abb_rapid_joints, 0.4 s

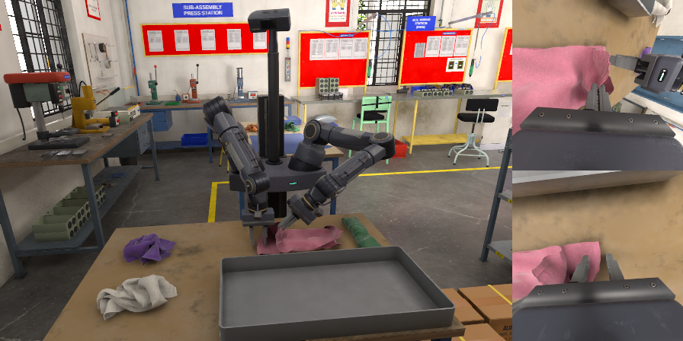R joints 0 60 7 85 -39 45 35, 534 -133 45, -1 0 -100, 0 -100 0, 32. L joints 31 79 53 94 -51 32 34, 488 -39 74, 1 -74 -67, 1 -67 74, 2. Torso joints 579. Base. Camera 1583 -213 665, -95 7 -32, 8 100 -3
T_ROB_R: MoveAbsJ [-0.5,59.7,7.5,84.5,-39.3,45.1,34.7], vmax, fine, tool0;
T_ROB_R: g_MoveTo 31.9;
T_ROB_L: MoveAbsJ [31.3,79.4,53.2,94.1,-51.0,32.4,34.5], vmax, fine, tool0;
T_ROB_L: g_MoveTo 2.1;
Set_torso [579.2];
Set_base [0.0,0.0,0.0];

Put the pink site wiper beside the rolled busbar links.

T_ROB_R: MoveAbsJ [-0.7,60.4,7.2,84.2,-39.4,44.6,35.0], vmax, fine, tool0;
T_ROB_L: MoveAbsJ [31.2,79.5,53.1,94.1,-51.1,32.3,34.6], vmax, fine, tool0;
T_ROB_L: g_MoveTo 5.2;
Set_base [0.0,0.1,0.0];
